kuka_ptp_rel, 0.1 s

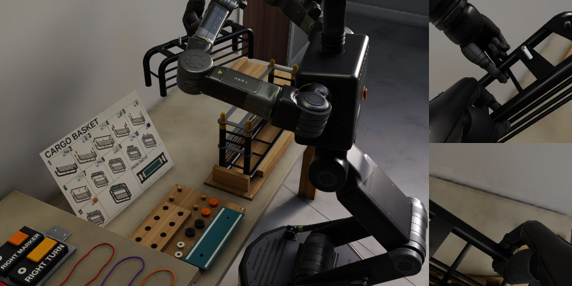R joints 112 38 -87 77 -82 105 -107, 516 -205 355, -48 30 -82, 70 -43 -57, 0, tips 16 44 123, 22 55 125, 6 48 122, -10 42 56, -22 42 51. L joints 106 3 -77 90 70 -83 56, 466 -138 355, 0 1 -100, -85 52 0, 0, tips 16 -38 123, 17 -53 125, 6 -45 63, -10 -42 56, -22 -42 51. Torso joints 243. Base. Camera -117 1383 1180, 27 -75 -60, -94 -34 0

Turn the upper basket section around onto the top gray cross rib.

R: PTP_REL {A1 2.49, A2 -0.24, A3 -2.21, A4 -0.31, A5 2.07, A6 -0.15, A7 1.11}
R: GRIP(0.2)
L: PTP_REL {A1 0.55, A2 0.16, A3 1.08, A4 -0.38, A5 1.17, A6 -0.38, A7 -1.74}
L: GRIP(0.5)
